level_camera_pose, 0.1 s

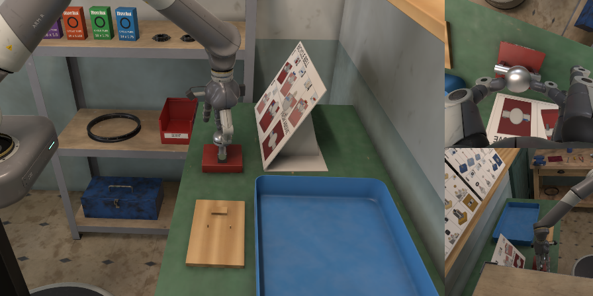R -1 597 1027, 0 100 0, -20 0 98, 45, tips 0 -37 160, 30 107 171, 0 31 160, -30 103 172. Camera 1517, 0 53 85, 100 0 0
R500649507500600500480500598045t500500500i500500500m500500500r500500500

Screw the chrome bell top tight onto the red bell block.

R500649507500600500528500596030t500510496i500498501m500484493r500494502
